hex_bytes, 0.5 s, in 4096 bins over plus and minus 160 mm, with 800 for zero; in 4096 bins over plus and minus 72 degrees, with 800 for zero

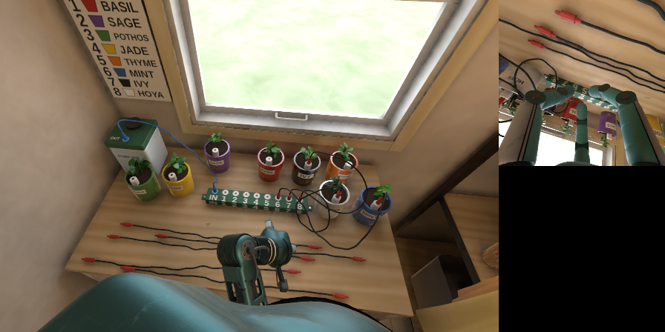R 73 691 273, 13 84 52, -96 -2 28, 28, tips 0 -22 152, 19 11 152, -19 11 152. Base. Head 41 52. Camera 814, 0 78 62, 100 0 0

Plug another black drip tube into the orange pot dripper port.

8A163A794A1E98855CCFC800800800800800800800800800800800800800800
